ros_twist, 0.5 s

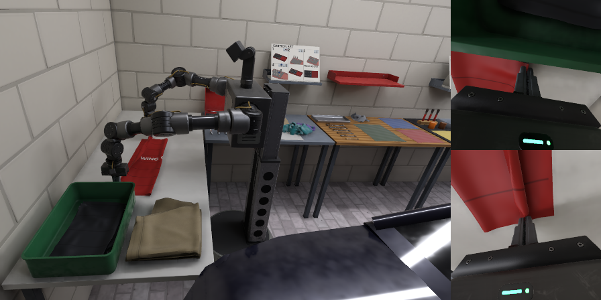R 604 -340 843, 0 0 -100, 100 -7 0, 2. L 683 254 842, 1 0 -100, 100 -7 1, 2. Base. Camera 342 1350 1626, -14 -88 -46, -99 12 7

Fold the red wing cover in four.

right_twist: {linear: {x: 0.004, y: 0.000, z: -0.005}, angular: {x: -0.01, y: 0.07, z: 0.00}}
right_gripper: {position: 0.000}
left_twist: {linear: {x: -0.001, y: 0.000, z: -0.001}, angular: {x: 0.00, y: 0.02, z: 0.00}}
left_gripper: {position: 0.000}
cmd_vel: {linear: {x: 0.000, y: 0.000}, angular: {z: 0.000}}
